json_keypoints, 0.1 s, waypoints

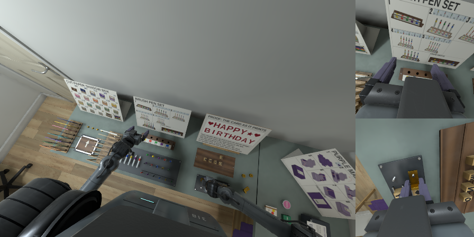R 105 -227 35, 3 1 -100, 100 -2 3, 23. L 312 300 229, 67 0 -74, 0 -100 0, 94. Base. Camera 210 14 1005, 30 8 -95, 26 -97 0
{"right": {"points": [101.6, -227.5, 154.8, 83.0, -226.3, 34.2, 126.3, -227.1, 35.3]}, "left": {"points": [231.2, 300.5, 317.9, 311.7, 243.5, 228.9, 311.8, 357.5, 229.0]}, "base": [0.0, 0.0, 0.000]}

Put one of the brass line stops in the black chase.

{"right": {"points": [104.5, -228.1, 150.0, 87.7, -227.0, 30.1, 120.8, -227.1, 30.0]}, "left": {"points": [232.1, 299.0, 318.9, 311.3, 242.4, 228.6, 311.1, 356.4, 228.8]}, "base": [-0.2, 0.1, 0.000]}
